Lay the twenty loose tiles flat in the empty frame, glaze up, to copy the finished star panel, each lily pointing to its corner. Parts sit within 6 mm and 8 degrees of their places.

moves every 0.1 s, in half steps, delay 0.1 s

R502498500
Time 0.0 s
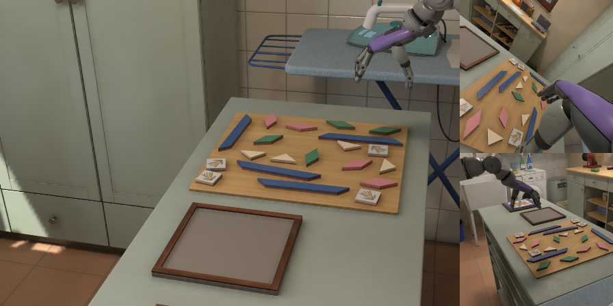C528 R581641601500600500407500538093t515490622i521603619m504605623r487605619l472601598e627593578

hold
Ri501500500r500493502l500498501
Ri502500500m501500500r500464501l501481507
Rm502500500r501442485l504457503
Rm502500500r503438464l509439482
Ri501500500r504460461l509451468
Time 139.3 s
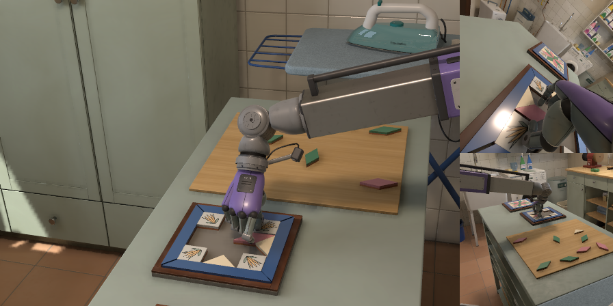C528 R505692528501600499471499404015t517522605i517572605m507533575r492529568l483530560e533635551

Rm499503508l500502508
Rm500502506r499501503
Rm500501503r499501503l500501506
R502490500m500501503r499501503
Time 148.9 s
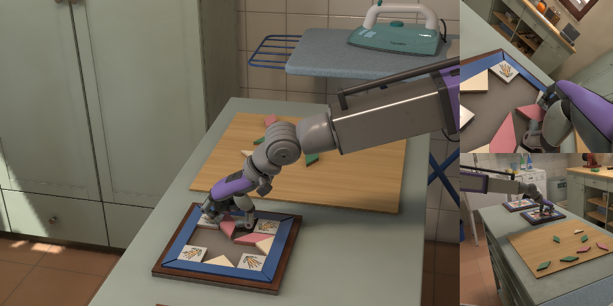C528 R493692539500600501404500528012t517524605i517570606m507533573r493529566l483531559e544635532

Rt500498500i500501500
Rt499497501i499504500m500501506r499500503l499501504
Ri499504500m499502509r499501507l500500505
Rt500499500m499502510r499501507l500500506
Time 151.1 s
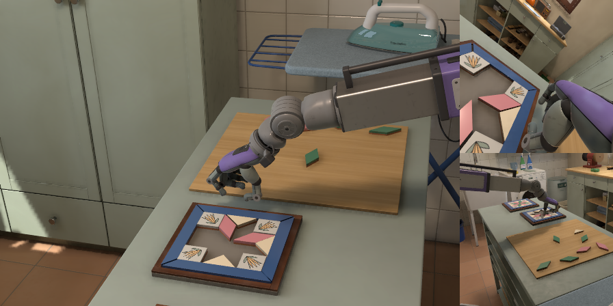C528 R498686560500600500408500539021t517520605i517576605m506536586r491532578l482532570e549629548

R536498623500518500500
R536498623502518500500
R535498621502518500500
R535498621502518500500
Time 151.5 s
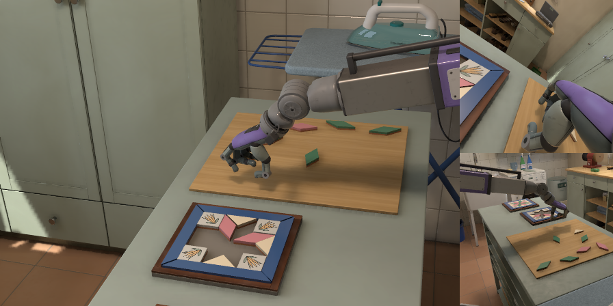C528 R505686584500600500413500549021t517520605i517576605m506536586r491532578l482532570e554629566

R535498621502518500500
R535498621500518500500
R535498621500518500500
R535498621502518500500
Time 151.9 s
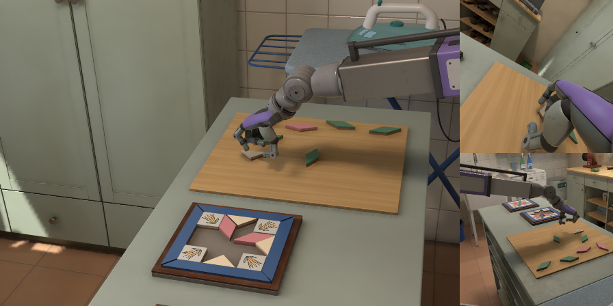C528 R511686608500600499420500560021t517520605i517576605m506536586r491532578l482532570e557629584

R535500619502518498500
R532508608502516498500
R529518596502514500500
R522520573502510500500
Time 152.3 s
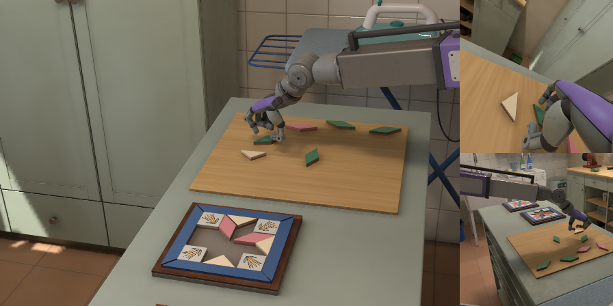C528 R517688630500600500427500568021t517520605i517576605m506536586r491532578l482532570e560631600

R515516548502508500500
R507506523
hold
R502498500500500500500
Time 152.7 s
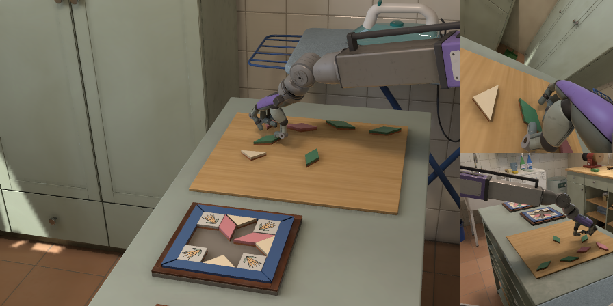C528 R518690636500600500429500570021t517520605i517576605m506536586r491532578l482532570e561633605

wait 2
R500506498
R500514496500498500500
R500522496
R500522498
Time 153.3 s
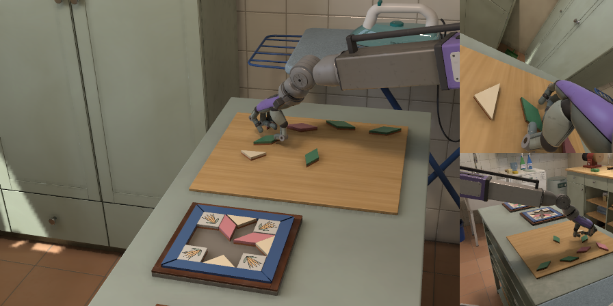C528 R518693636500600500428500570021t517520605i517576605m506536586r491532578l482532570e560635605

R500516500
hold
hold
Rt500502499i500498500
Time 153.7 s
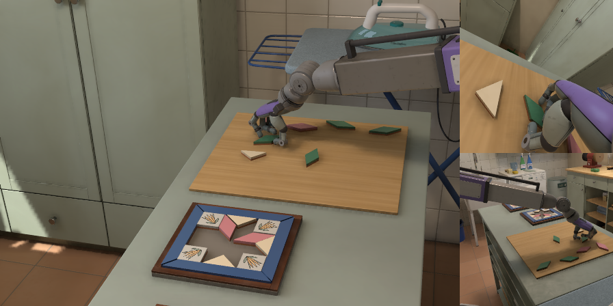C528 R518695636500600500428500570020t517520605i517575605m506536586r491532578l482532570e560637605

Rt500505499i500495500
Rt501508499i501492500
Rt500504499i500495500
Rt500502500i500495500
Rt499499500i500498499
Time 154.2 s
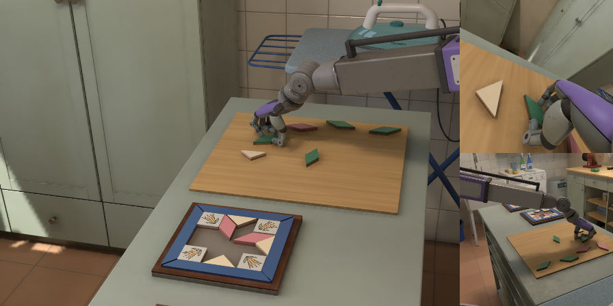C528 R518695636500600500428500570013t517525604i517570606m506536586r491532578l482532570e560637605

Rt500502499i501496498m500499496r500499496l501500497
Rm500498496l502499496
Rt501505498i501495498m500498496r500499496
Rm500498496r500499496l502499496
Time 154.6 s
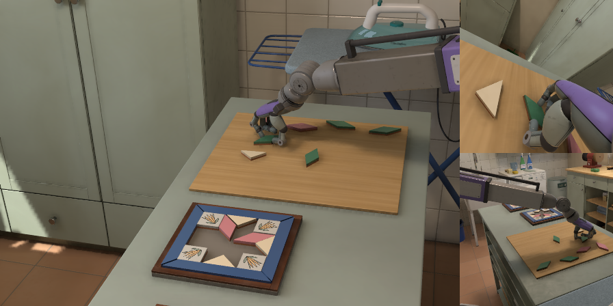C528 R518695636500600500428500570012t517525604i518569605m506535583r492531575l483531567e560637605

Rm501498496r500499496l501499496
Rm501499496r500499496
Rm500499496r500499496l501500497
Rt500503499m500499496r500499496
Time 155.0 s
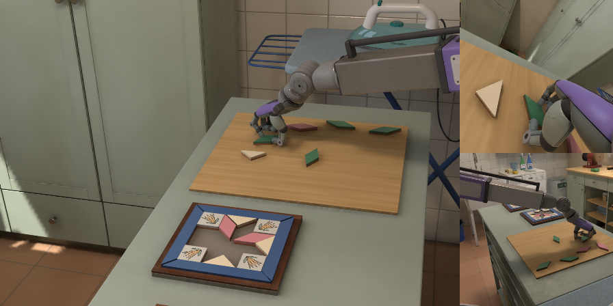C528 R518695636500600500428500570010t518525604i518569605m507533578r492529571l483530562e560637605

R502490500
R502478500m500500497r500499496l500501498
R501468492
R498466480500498502500
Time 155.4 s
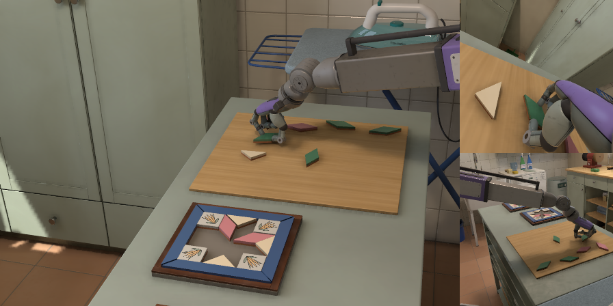C528 R518692635500600500428500570010t518525604i518569605m507532574r492528567l483531559e560635605

R495468459500494502500
R489474436500490500500t500504498i500496499m500500499r500501498
R486484414500486500500
R483492399500486500500
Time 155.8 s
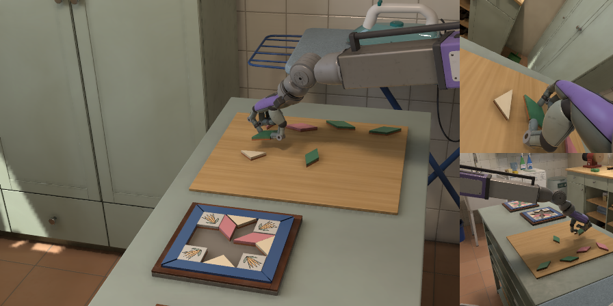C528 R516687624500600500424500565010t518525604i517569605m507533573r492529566l483531559e560630596

R482498391500484500500
R480498389500484500500
R481498387498484500500
R480498389498484500500
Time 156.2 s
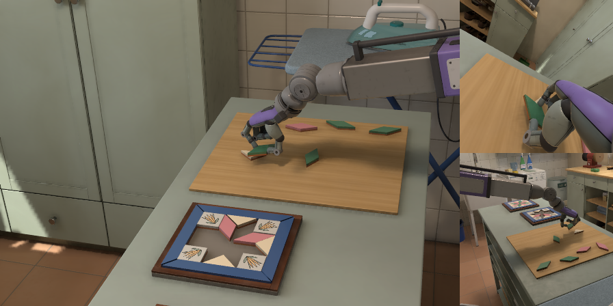C528 R512687602500600501418500557010t518525604i517569605m507533573r492529566l483531558e559630579

R480498389498484500500
R482498389498484500500
R482496391498484500500
R482498391500484502500
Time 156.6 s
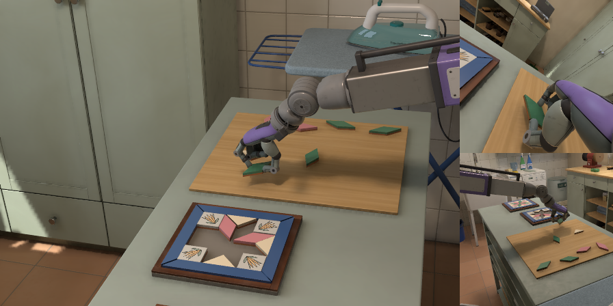C528 R509687580501600501412500548010t518526604i517569605m507533573r492529566l483531558e558630562

R480498391500484502500
R480498389498484500500
R480498389498484500500
R480498389498484500500
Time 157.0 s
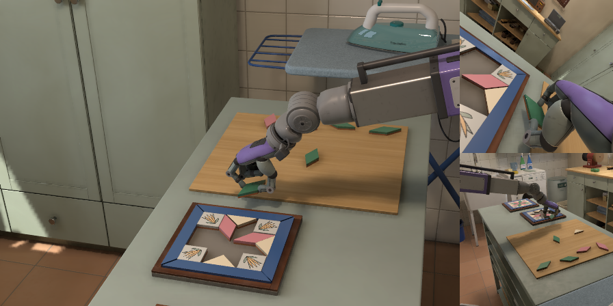C528 R505687558500600501408500538010t518526604i517569605m507533573r492529566l483531558e556630546

R484504395498484500500
R485512406498486500500
R488518426498488502500
R492516449498492502500
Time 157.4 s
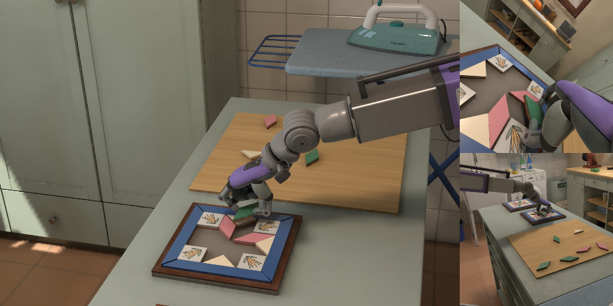C528 R501689539500600501404500529010t518526604i517569605m507533573r492529566l483531558e553632533

R495510469
R500502486500498500500
hold
hold
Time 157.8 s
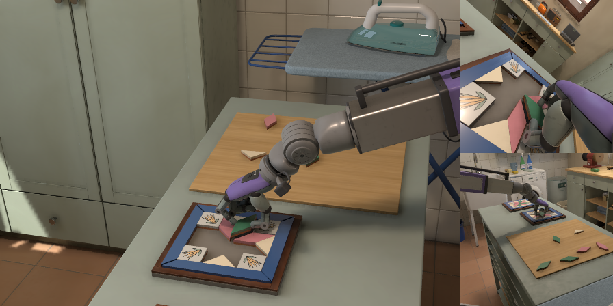C528 R501691535500600501404500527010t518526604i517569605m507533573r492529566l483531558e553633529

hold
R502500504498500502500
R501504506496498502500
R502506504
R502506502
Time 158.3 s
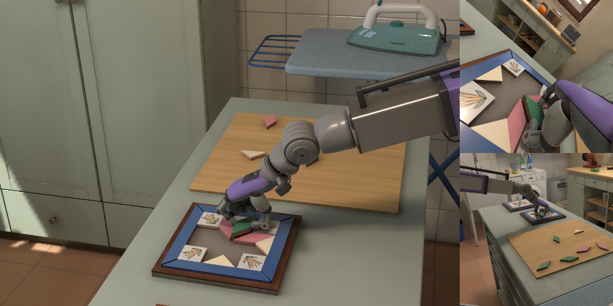C528 R501692536500600499404500526010t518526604i517569605m507533573r492529566l483531558e553634531

R502504500
Rt500503499i501496499
Rt500501500i500499500
R502496500t500499500i500501500r500501500
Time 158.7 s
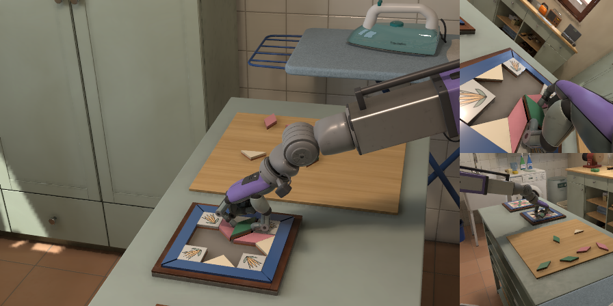C528 R501692536499600499404500526010t518525604i517569605m507533573r492529566l483531558e553635531

Rr500501500
Rt500499500i500501500r500499500
Rt500499500i500501500r500499500
Rt499496501i499504500m500501506r499500504l500500502
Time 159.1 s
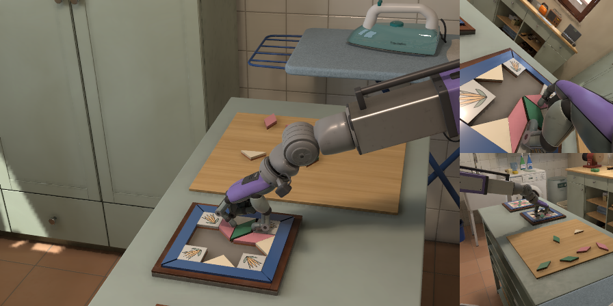C528 R501692536500600499404500526012t518524605i517571605m507533573r492529567l483531559e553634531

Rt499497500m500502509r499500505l500499506
Rm500502510r499500505l500500505
Ri500501500m499503508r500500505l500500506
Rr500501503l500500505
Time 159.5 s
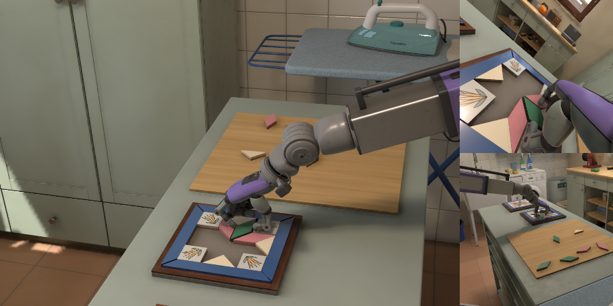C528 R501692536500600499404500526018t517521605i517574605m507535583r492529573l483531564e553634531

Rm500502503r500501503
R502490502r500501502l500501502
R502478502r500501502l500501502
R507468509500502500500m500500501l500501502
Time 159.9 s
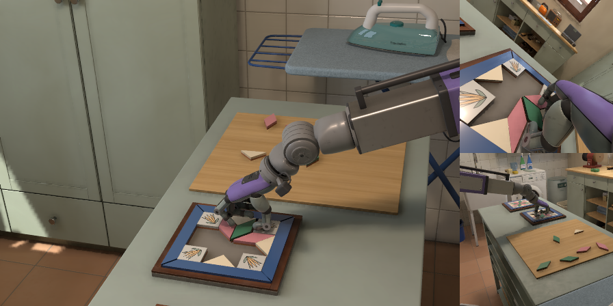C528 R501691536500600499404500526019t517521605i517575605m507536586r492530577l482531568e553633531

R514466520500504500500l500501502
R526474539500508500500t500498501i500501500l500501502
R537486563500512500500
R549494584500518500500
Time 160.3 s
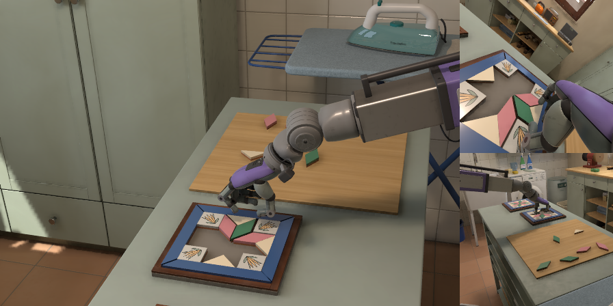C528 R505686543499600499405500531021t517520605i517575605m506536587r492531578l482532570e557629536

R557498597500520500500
R563498604502522500500
R563500606502522498500
R564500608502522498500
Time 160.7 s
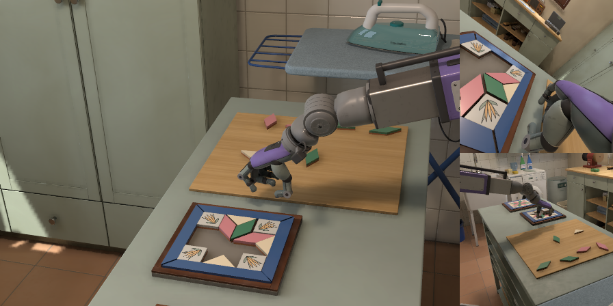C528 R516686562499600499410500544021t517520606i517575605m506536587r492531578l482532570e566628548

R564500608500522498500
R565498606500522500500
R563498606502522500500
R562498608502522498500
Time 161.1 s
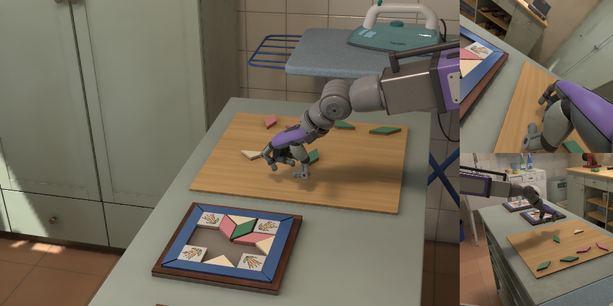C528 R528686583499600499418500557021t517520606i517575605m506536587r492531578l482532570e576628562

R562498608502522498500
R561504603502522498500
R556516593502520498500
R544522575502516498500
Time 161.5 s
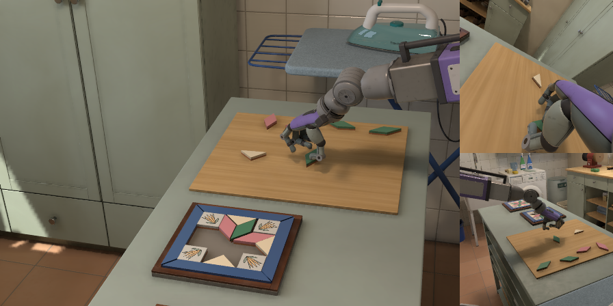C528 R539687603500600499427500568021t517520606i517575605m506536587r492531578l482532570e583629576

R530518552502512500500
R519512530
R510504515
R504500504
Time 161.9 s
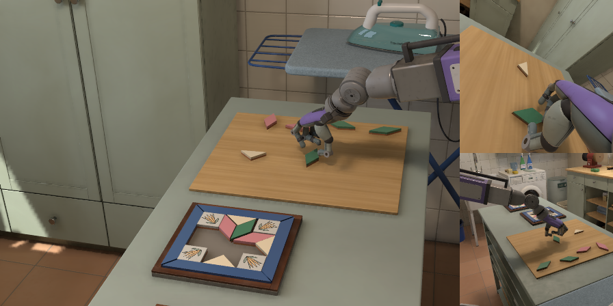C528 R543690611499600500431500572021t517520606i517575605m506536587r492531578l482532570e586632581

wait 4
R500500500
hold
hold
hold
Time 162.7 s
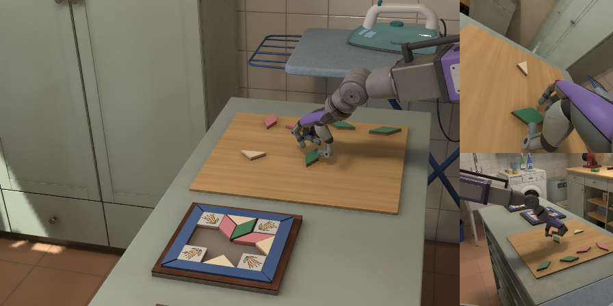C528 R543690611499600500431500572021t517520606i517575605m506536587r492531578l482532570e585632580

R502506498
R502514498
R502522498
R502522500
R502516500
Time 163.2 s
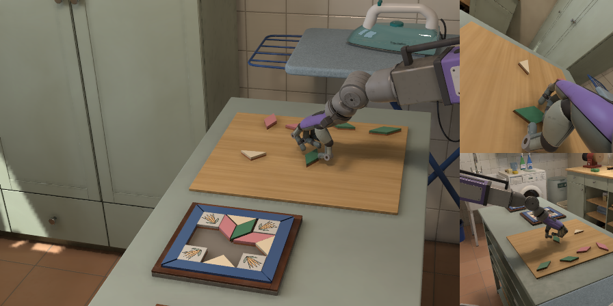C528 R543693610500600500431500572021t517520606i517575605m506536587r492531578l482532570e585635580

hold
hold
Rt500502499i500498500
Rt500505499i500495500
Rt501508499i501494500
